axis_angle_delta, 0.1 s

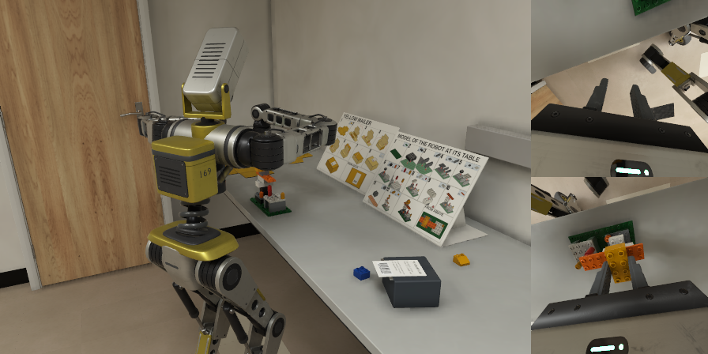R 376 60 153, 1 0 -100, 49 87 1, 30. L 309 230 112, 1 0 -100, -88 -47 -1, 40. Base. Camera -881 -964 644, 74 60 -32, 62 -79 -4

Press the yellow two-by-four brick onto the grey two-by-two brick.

right position: 0.0 -0.1 -0.9; rotation: -0.46 0.89 -0.04 0.2; gripper: 0.0
left position: 0.1 0.0 0.0; rotation: -0.06 1.00 -0.04 0.1
base: 0.0 0.0 0.0
